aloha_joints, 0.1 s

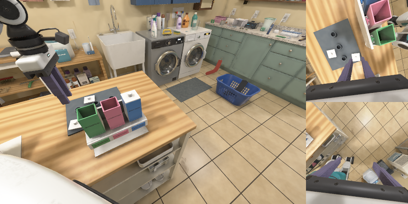R joints -15 137 43 104 -41 94 -139, 359 -256 323, 0 0 -100, 0 -100 0, 128. L joints 138 91 -114 112 99 -112 -25, 328 458 182, 0 -1 -100, -75 -66 0, 33. Torso joints 374. Head 23 43. Camera 146 32 468, 67 28 -68, 39 -92 0
[2.403, 1.583, -1.984, 1.956, 1.736, -1.955, -0.439, 0.26, -0.258, 2.397, 0.750, 1.820, -0.714, 1.646, -2.427, 1.00, 0.374, 0.398, 0.752]

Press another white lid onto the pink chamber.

[2.332, 1.691, -2.005, 1.971, 1.621, -1.900, -0.566, 0.26, -0.258, 2.397, 0.750, 1.820, -0.715, 1.646, -2.427, 1.00, 0.374, 0.399, 0.752]
